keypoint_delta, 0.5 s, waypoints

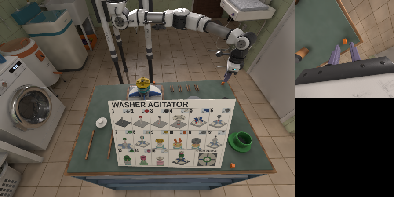R 421 561 577, 0 100 0, 38 0 93, 28. Base. Camera 627, -5 78 62, 100 7 0

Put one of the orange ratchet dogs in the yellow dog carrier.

R500532501500500500500499500 B500500500
